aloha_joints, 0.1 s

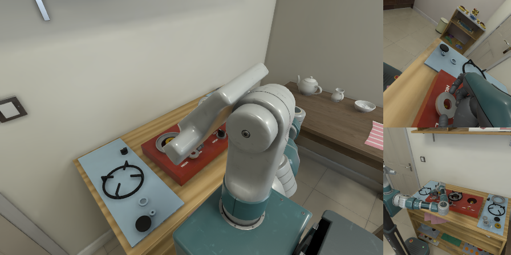R joints 59 77 -57 113 116 -75 -53, 405 -230 951, -7 1 -100, 8 100 1, 28, tips 16 18 107, 16 77 108, 6 45 63, -10 42 56, -22 42 51. Torso joints 657. Base. Camera -24 183 1558, 57 -55 -61, -71 -70 -4
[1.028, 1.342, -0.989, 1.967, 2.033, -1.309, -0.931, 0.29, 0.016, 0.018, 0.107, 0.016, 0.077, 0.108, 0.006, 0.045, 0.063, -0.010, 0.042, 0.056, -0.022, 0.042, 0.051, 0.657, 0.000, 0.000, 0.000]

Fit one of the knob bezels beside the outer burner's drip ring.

[1.027, 1.343, -0.990, 1.962, 2.026, -1.310, -0.933, 0.13, 0.017, 0.023, 0.106, 0.017, 0.071, 0.106, 0.006, 0.045, 0.063, -0.011, 0.042, 0.056, -0.021, 0.041, 0.051, 0.657, 0.000, 0.000, 0.000]
